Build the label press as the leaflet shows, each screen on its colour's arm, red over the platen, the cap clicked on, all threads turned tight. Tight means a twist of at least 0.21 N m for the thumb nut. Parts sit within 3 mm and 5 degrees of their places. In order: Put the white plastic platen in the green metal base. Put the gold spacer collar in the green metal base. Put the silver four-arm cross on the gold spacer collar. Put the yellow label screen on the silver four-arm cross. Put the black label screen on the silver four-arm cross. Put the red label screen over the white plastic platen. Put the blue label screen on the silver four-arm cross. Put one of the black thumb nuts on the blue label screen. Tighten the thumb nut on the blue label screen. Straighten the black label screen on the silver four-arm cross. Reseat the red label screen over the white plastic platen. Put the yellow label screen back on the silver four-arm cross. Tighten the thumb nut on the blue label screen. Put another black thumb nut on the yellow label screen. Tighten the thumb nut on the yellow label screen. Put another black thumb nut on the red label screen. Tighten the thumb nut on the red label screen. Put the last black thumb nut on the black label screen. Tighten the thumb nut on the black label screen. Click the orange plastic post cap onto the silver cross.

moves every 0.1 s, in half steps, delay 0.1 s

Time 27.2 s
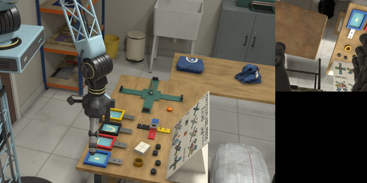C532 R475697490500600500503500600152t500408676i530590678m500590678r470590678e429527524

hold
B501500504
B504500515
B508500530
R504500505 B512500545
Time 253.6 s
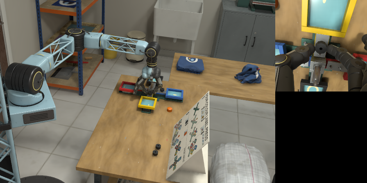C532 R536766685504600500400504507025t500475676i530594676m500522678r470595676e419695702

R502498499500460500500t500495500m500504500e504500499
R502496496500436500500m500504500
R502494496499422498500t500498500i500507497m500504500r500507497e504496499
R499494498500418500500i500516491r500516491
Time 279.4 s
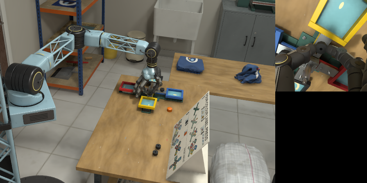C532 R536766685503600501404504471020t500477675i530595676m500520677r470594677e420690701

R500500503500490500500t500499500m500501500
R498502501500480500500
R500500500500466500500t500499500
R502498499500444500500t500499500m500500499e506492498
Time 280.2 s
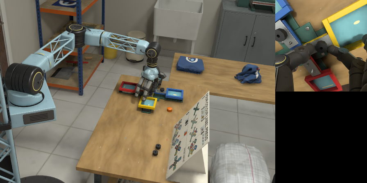C532 R536765685502600503440504420029t500473675i530595676m500525678r470594677e420688701

R500496497500416500500t500499500i500517491m500501500r500517491e507490496
R500496500500416500500i500522486m500501500r500517491
R500498500500414500500t500499500i500518489r500516490e507492496
R502500499498414501500i500513490m500501500r500514490e512494495
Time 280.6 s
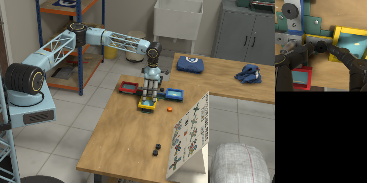C532 R537764685500600504497504400032t500472675i530612667m500526678r470610669e422686700

R500502497498416501500i500509493r500512491e510500497
R503500500500416500500t500499500r500508493
R500500500500416500500i500503497r500504496e506496498
R500502500500414500500
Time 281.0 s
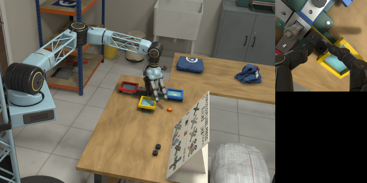C532 R537765685498600503556504417033t500471675i530624658m500527678r470623659e424684699

R502504499500414500500i500501499e506498498
R502504499499414498500r500501499
R500506500497414497500e494502502
R498506504498418494500e487506506
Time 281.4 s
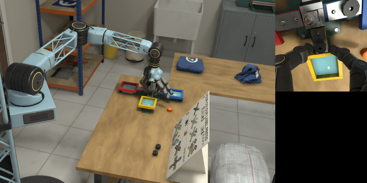C532 R537766684498600501594502466033t500470675i530625657m500527678r470624657e425683699

R498506501499444496500
R499502498500476497500
R500500497
hold
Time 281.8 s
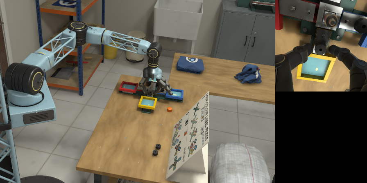C532 R537767685500600500600500499034t500470675i530625657m500527678r470625657e423684700

hold
Rt500504500m500496500
Rt500507500m500493500
Rm500494500
Rt500505499i500498502m500492498r500498502
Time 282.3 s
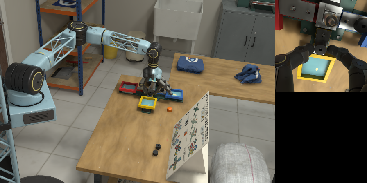C532 R537766685500600500600500499026t500474676i530625657m500523678r470625657e423684700

Rt500515494i500494505m500477490r500495505
Rt500526488i500493506m500461479r500493506
Rt500529486i500493506m500458476r500492506
Rt500530486i500492506m500457476r500492506
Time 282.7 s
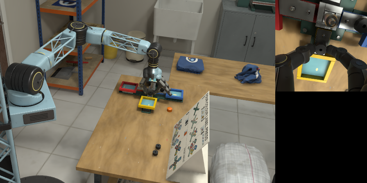C532 R537767685500600500600500499021t500476675i530619662m500520677r470619662e423684700

R500500500i500492506r500492506
R501502502500502500500i500492506r500492505
R501502502500526500500i500492505r500492505
R500502500500560500500i500494504r500492505e503508500
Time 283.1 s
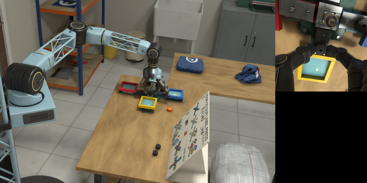C532 R537767685500600500600500496021t500476675i530611669m500520677r470609669e423684700

R500502500500580500500i500497502r500492505e501516502
R500502500500584500500i500497502r500492505
R500500500500584500500i500498501e498510501
R500500500500584500500
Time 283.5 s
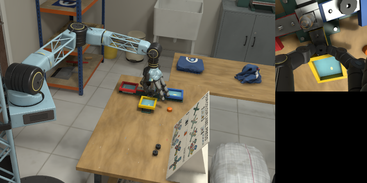C532 R537767685500600500583500444020t500477675i530605672m500520677r470600674e423685700

R500502500500584500500e498512501
R500500500502584499500i500498501r500500499
R500500500502576499500e498508501
R500502500500546500500r500499500
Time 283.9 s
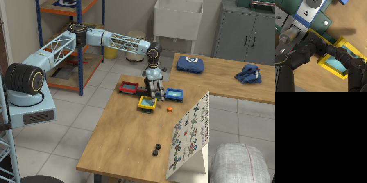C532 R537767685500600500536500407019t500477674i530603673m500520677r470598675e422687700

Ri500498501r500497501
R502500499501502502500
hold
Rt500520492m500469486
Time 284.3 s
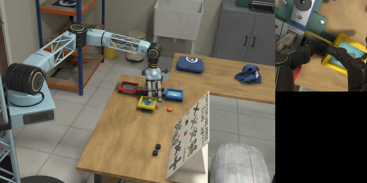C532 R537767685500600500523500403019t500477674i530601674m500520677r470595676e423688700

R500500500500498500500t500506498m500490497r500501500
R500500500500496500500t500499500i500501500m500500501
R500502500500496500500m500501500
R499502498500494500500
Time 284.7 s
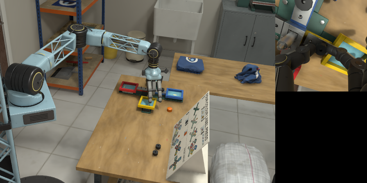C532 R537767685500600500526500403023t500476675i530602674m500522678r470596676e423688700

R500502500500490500500t500500499i500499500m500500499
R500498500500480500500t500498500m500502500e500498500
R500492500504454502500t500497500m500502500e506494498
R500486497505430503500e513482494
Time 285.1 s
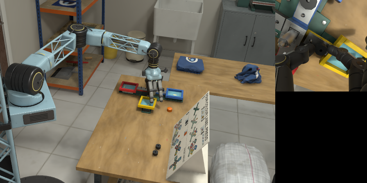C532 R537767685500600500537500407026t500474675i530601674m500524677r470596676e423687700

R502486496505418503500t500499500m500500499e510480494
R502492499503416503500i500508495m500501500r500509495e510482494
R500498500501414502500t500499501i500515490m500502501r500517490e509486495
R501504502499414498500t500498501i500515490m500503501r500519489e502458493
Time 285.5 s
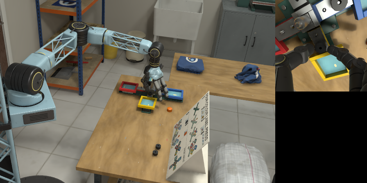C532 R537765685497600502582504443029t500473675i530605671m500525677r470600674e425684699

R500508500498412494500i500514489r500518488e501418486
R498510501499424493500i500510492r500512491e502404480
R500504500499458496500r500507494e501440486
Ri500504497
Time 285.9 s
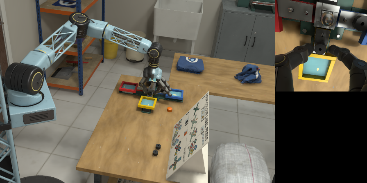C532 R537766685500600501600500497032t500471676i530622659m500527678r470621660e425670696

Rr500502498
R499500498500500500500r500502498
R499500498r500503497
hold
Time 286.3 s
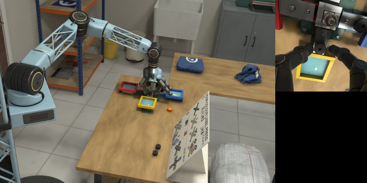C532 R537766685500600500600500499033t500471676i530625657m500527678r470622660e425668696

Rt500502500m500498500r500503497
Rt500504500m500494500
Rm500495500
Rt500504500m500496500r500503497
Rt500499500m500496500
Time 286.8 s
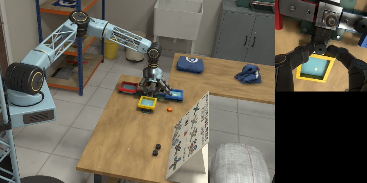C532 R537766685500600500600500499026t500473676i530624657m500523678r470621660e425668696

Rm500496500
Rt500509497i500499501m500487495r500502498
Rt500522492i500496504m500471487r500499500
Rt500532486i500492507m500458475r500496503
Ri500491507m500458475r500494505
